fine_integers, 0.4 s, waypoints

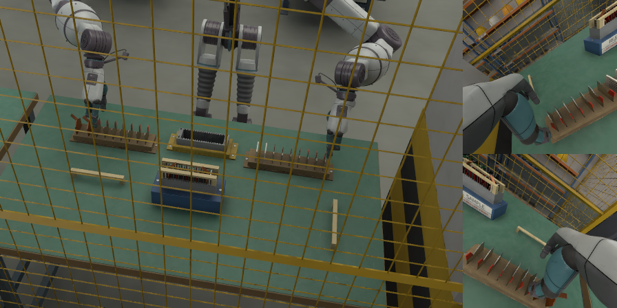R 637 -370 129, 1 0 -100, 100 -1 0, 43, tips 22 15 153, 21 101 154, 8 55 93. L 631 438 131, 0 0 -100, -100 1 0, 43, tips 22 -14 153, 21 -101 154, 9 -55 93. Base. Camera 2002 209 1420, -70 -5 -71, -14 99 6
63697,-36997,12886,22335,22051,65,4262,2170,1473,15332,2149,10086,15442,836,5462,9273,63052,43795,13060,22095,-22291,60,4301,2156,-1444,15311,2142,-10096,15438,899,-5475,9272,0,0,0

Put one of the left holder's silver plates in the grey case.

62671,-38682,10254,22356,22046,49,4189,2127,1422,15338,2149,10072,15445,914,5464,9291,63452,43243,10132,22107,-22310,70,4373,2161,-1438,15310,2135,-10114,15438,900,-5476,9233,-1,-6,-1
